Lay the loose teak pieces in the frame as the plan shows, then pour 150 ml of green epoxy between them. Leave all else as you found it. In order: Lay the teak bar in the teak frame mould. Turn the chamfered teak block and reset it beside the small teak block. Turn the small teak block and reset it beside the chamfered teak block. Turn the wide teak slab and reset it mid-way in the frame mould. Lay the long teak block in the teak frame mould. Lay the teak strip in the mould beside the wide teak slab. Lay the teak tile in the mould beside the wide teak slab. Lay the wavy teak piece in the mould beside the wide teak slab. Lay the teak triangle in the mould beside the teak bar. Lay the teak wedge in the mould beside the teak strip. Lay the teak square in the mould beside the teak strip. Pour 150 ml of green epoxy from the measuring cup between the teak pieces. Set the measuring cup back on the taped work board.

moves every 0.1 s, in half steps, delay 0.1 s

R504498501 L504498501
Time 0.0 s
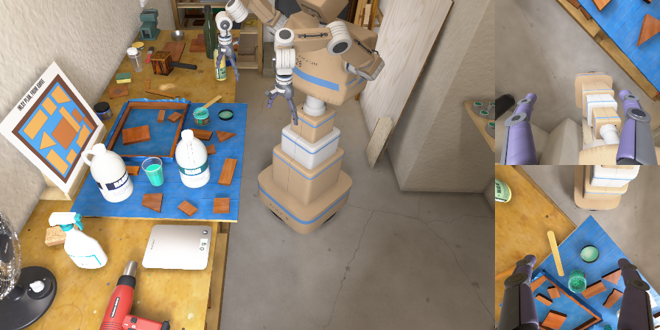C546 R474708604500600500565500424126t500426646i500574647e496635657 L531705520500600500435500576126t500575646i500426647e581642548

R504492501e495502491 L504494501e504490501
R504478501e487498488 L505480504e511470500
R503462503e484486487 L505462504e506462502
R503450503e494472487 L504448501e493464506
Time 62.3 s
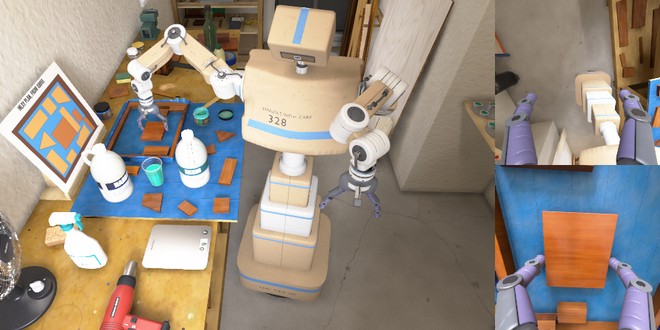C546 R387751558500600500400500505101t500440646i500558647e429655580 L567688390500600500403500524126t500575646i500426647e590626442

Rt500499500
hold
R501490503
R501480503
R504468501
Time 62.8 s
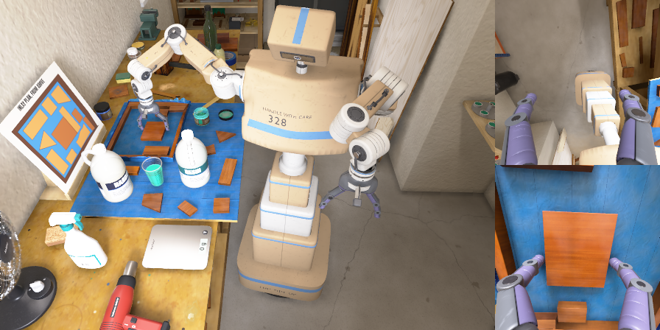C546 R387750558500600500400500505104t500439646i500559647e430654580 L567688390500600500403500524126t500575646i500426647e590626442

R504454501
R502452501
R502458501
R504470501
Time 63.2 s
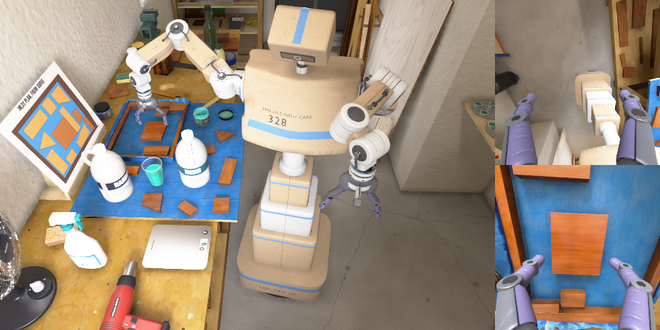C546 R387741558500600500400500505104t500439646i500559647e432649580 L567688390500600500403500524126t500575646i500426647e590626442

R504482501
R502490501
hold
hold
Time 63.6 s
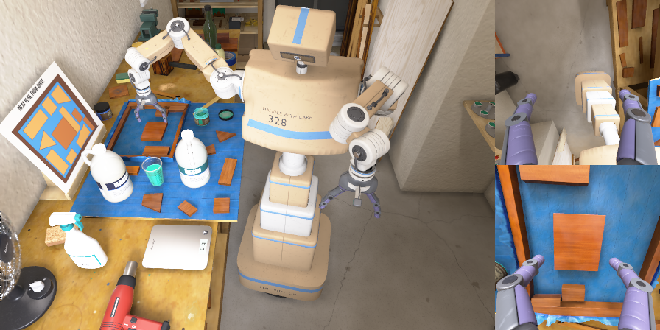C546 R387739558500600500400500505104t500439646i500559647e432648580 L567688390500600500403500524126t500575646i500426647e590626442

hold
Rt500498499i500503499
Rt500487497i500514497
Rt500473491i500529491
Rt500466484i500536484
Rt500475485i500529484
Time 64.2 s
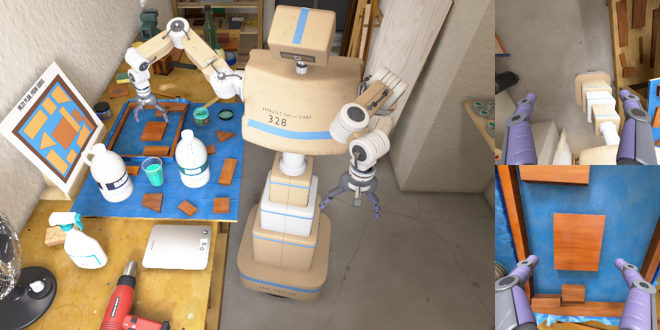C546 R387739558500600500400500505126t500419640i500580642e432648580 L567688390500600500403500524126t500575646i500426647e590626442

Rt500486489
hold
hold
hold
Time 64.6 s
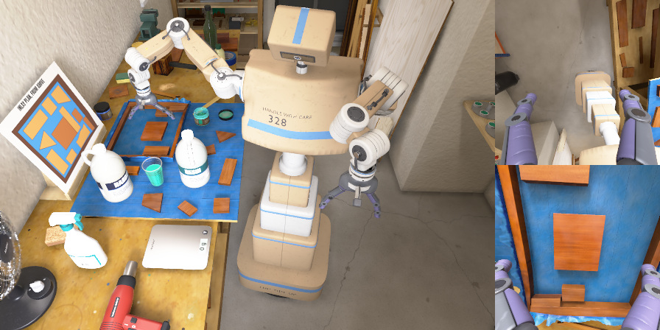C546 R387739558500600500400500505126t500399627i500600630e432648580 L567688390500600500403500524126t500575646i500426647e590626442

R505496498499488502500t500512510i500487509
R507494494499472502500
R510492491500458500500t500513510i500488508
R512490487500452500500i500493504
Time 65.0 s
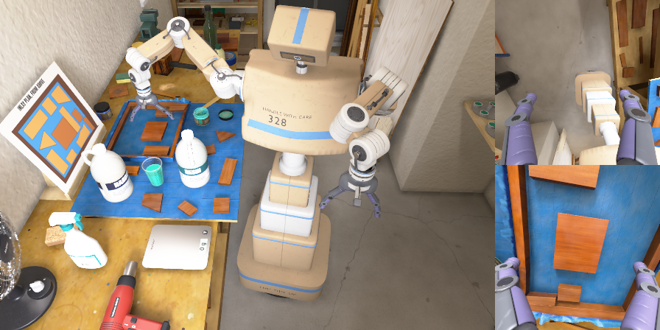C546 R388738557500600500401500487126t500411637i500589638e433647579 L567688390500600500403500524126t500575646i500426647e590626442

R510490485500448500500t500502501i500493504
R510490485500448500500t500504502i500489505
R512490486500446500500t500501501i500499500
R512490486500446500500
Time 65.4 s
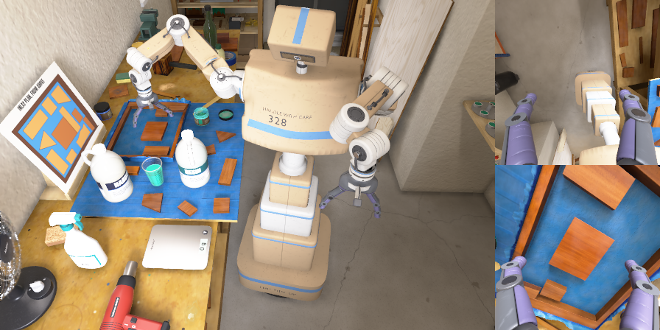C546 R390737553500600500413500451126t500415639i500580642e433644578 L567688390500600500403500524126t500575646i500426647e590626442

R510490485500446500500i500505498
R510490485498448499500
R512490486498448499500
R512488486500448500500
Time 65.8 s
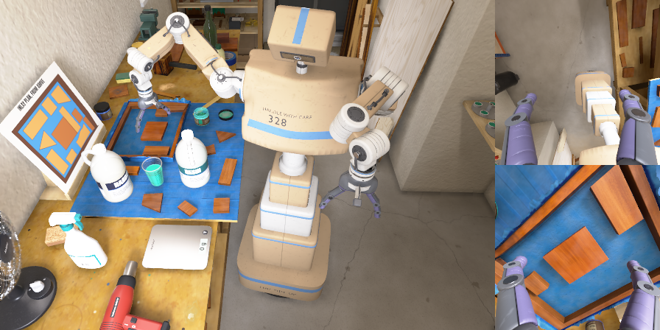C546 R392735550500600500439500421126t500415640i500585640e433641577 L567688390500600500403500524126t500575646i500426647e590626442

R512488486500446500500
R512490487500450500500
R509492489500458500500
R508494490500466500500
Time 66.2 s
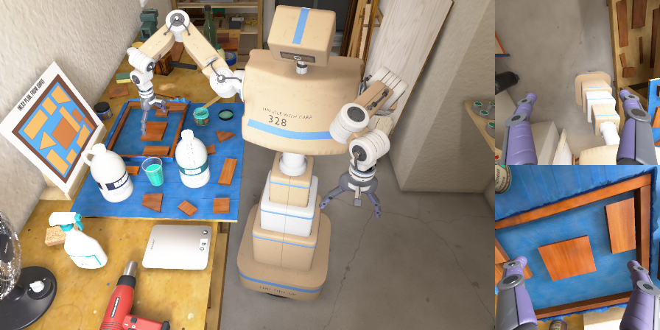C546 R393734547500600500471500404126t500415640i500585640e434639575 L567688390500600500403500524126t500575646i500426647e590626442

R506496496500480500500
R503496499500490500500
hold
hold
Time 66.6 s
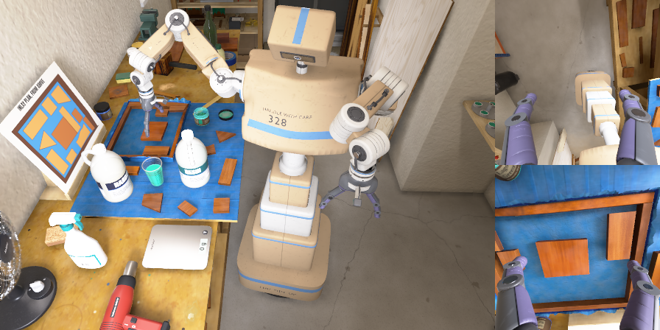C546 R394733546500600500481500402126t500415640i500585640e433638575 L567688390500600500403500524126t500575646i500426647e590626442

R504496501
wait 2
B493503500
B481508500
B468513501
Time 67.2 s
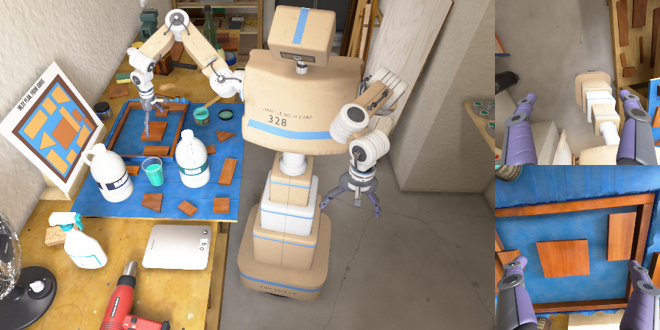C546 R395734548500600501481501402126t500415640i500585640e436638578 L568688392500600501403500524126t500575646i500426647e592626445

B457517501
B449521501
B444523501
B444523501
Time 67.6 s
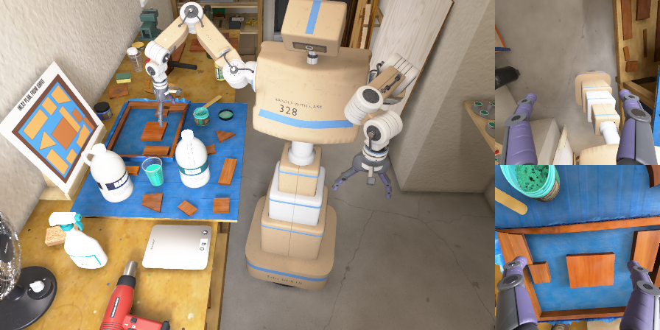C546 R409733567500600500481500402126t500415640i500585640e449638596 L583687412500600500403500524126t500575646i500426647e606626463

B446522501
B453520501
B461516501
B474511500
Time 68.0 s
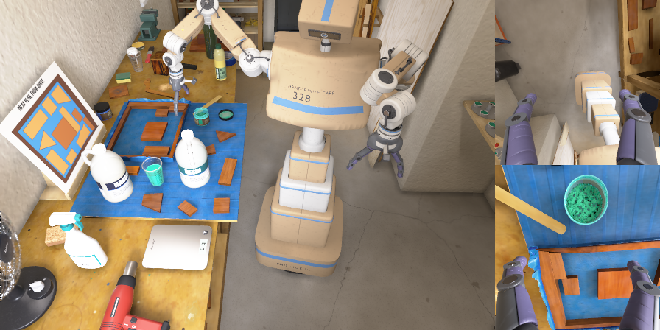C546 R421733582500600500482500402126t500415640i500585640e459638609 L595688428500600500403500523126t500575646i500426647e616626478

B488505500
R498498495500500500500
hold
hold
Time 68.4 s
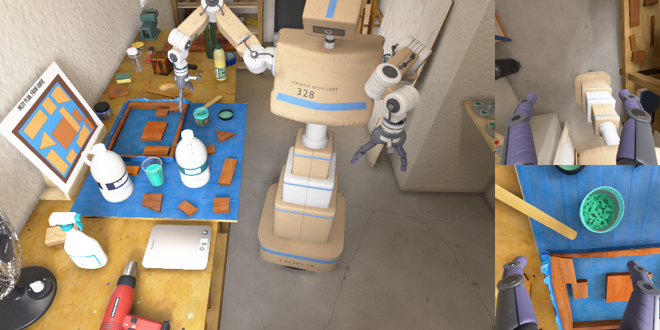C546 R423733586500600500482500402126t500415640i500585640e463638615 L597688432500600500403500523126t500575646i500426647e620626484

hold
hold
hold
hold
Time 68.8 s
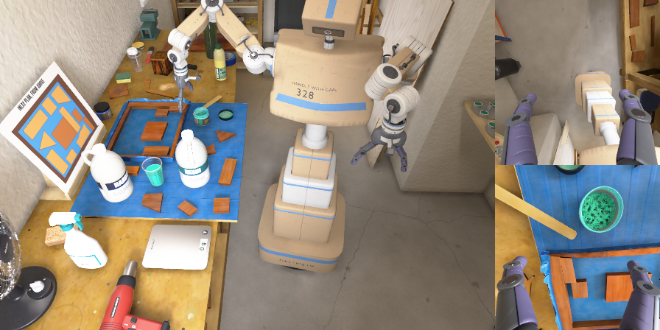C546 R424733586500600500482500402126t500415640i500585640e463638616 L598688432500600500403500523126t500575646i500426647e620626484

hold
hold
R520480489
R537464472
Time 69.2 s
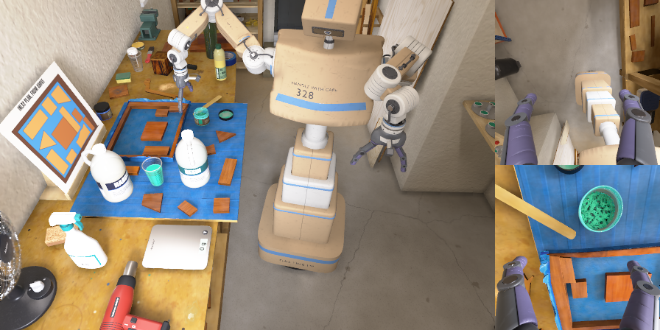C546 R425732585500600500482500402126t500415640i500585640e464637616 L598688432500600500403500523126t500575646i500426647e620626484

R554448457
R563442446
R568442439e509484495
R567446434e496496494
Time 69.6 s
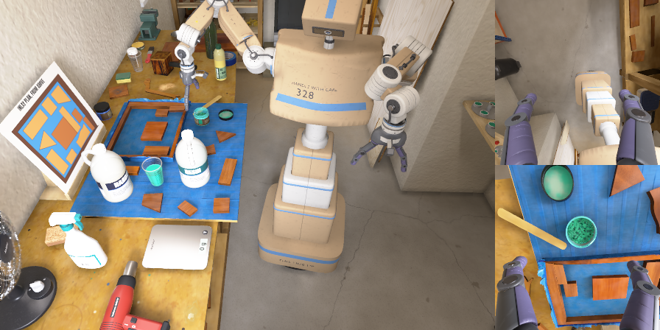C546 R435722576499600500482500402126t500415640i500585640e468633615 L598688432500600500403500523126t500575646i500426647e620626484

R565456429
R564466422
R561474417
R558480415e483460435
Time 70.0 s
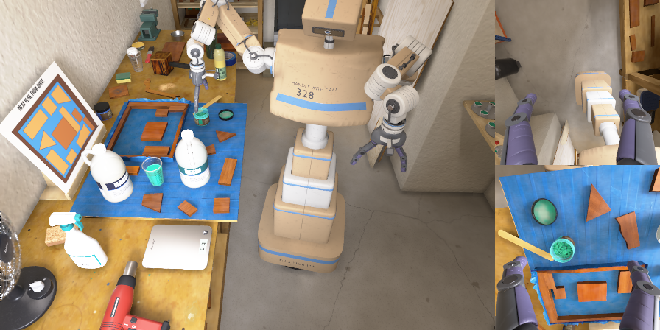C546 R449714557499600501482501402126t500415640i500585640e464629608 L598688432500600500403500523126t500575646i500426647e620626484

R553486418e531412411
R548492422e541410404
R549494421e514450413
R552498413e473490418
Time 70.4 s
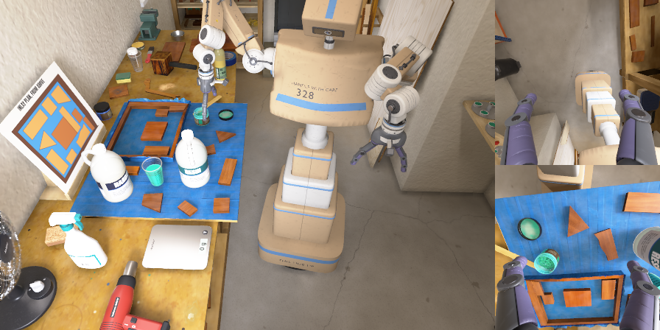C546 R458712543499600502482501402126t500415640i500585640e469616594 L598688432500600500403500523126t500575646i500426647e620626484

R549504410e448514414
R549510405e443524401
R547518405e452530390
R543526405e463536384
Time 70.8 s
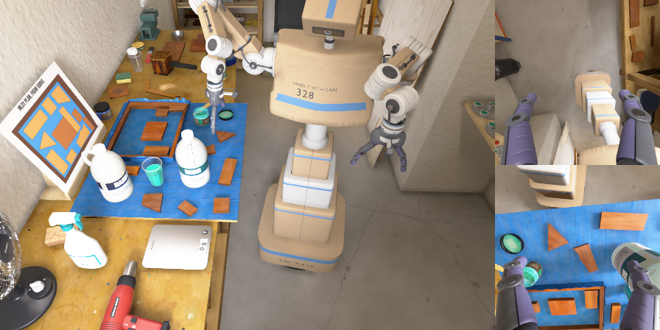C546 R468714523499600501482501402126t500415640i500585640e461615575 L597688432500600500403500523126t500575646i500426647e620626484

R537538407e470544382
R529552412e475554384
R520564418e479564392
R514570424e484574401
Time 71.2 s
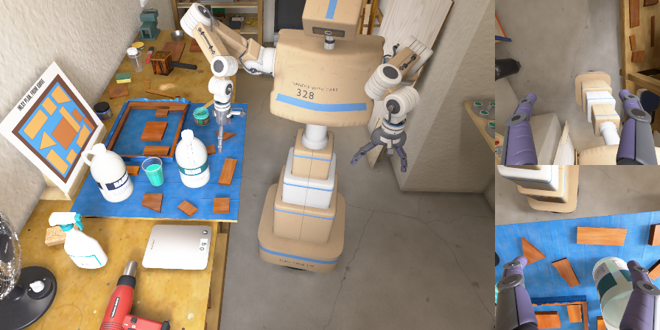C546 R475725502500600501482501402126t500415640i500585640e454627545 L598688432500600500403500523126t500575646i500426647e620626484

R510566433e488574418
R506554448e497556438
R503538465
R502520479
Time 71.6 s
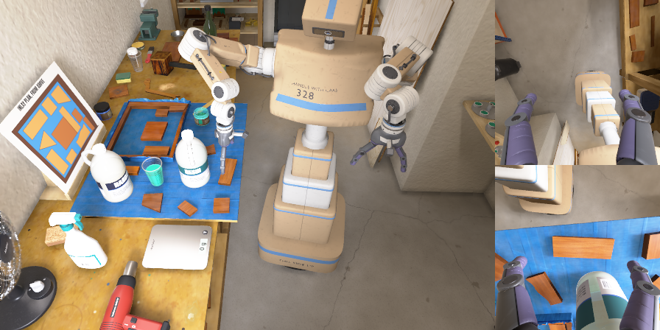C546 R476737490500600501482501402126t500415640i500585640e453638531 L597688432500600500403500523126t500575646i500426647e620626484

R501508492
hold
R502498501
hold
hold
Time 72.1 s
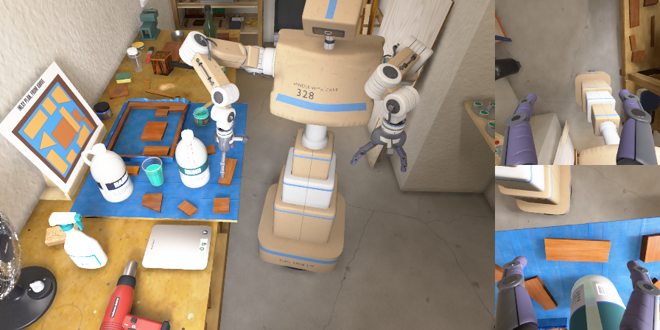C546 R476739489500600500482500402126t500415640i500585640e454639530 L598688432500600500403500523126t500575646i500426647e620626484

hold
R499522502
R497546503
R498552506
R500544504
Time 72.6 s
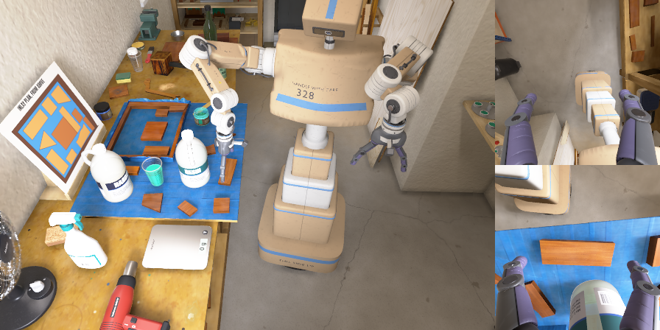C546 R475747489500600500482500402126t500415640i500585640e453643527 L598688432500600500403500523126t500575646i500426647e620626484

R503532503
R504518501
hold
R502500501
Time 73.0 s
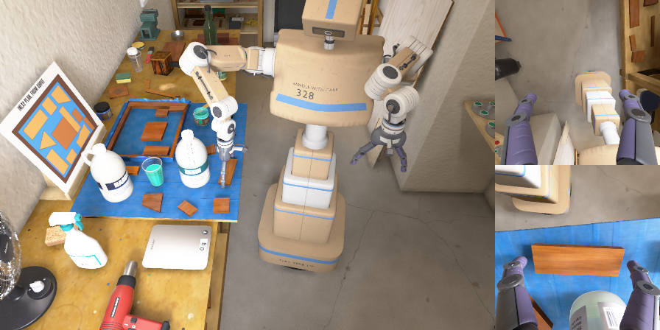C546 R475752489500600500482500402126t500415640i500585640e453647525 L598688432500600500403500523126t500575646i500426647e620626484

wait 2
Rt500506504i500493504
hold
Rt500506504
Rt500504502i500495503
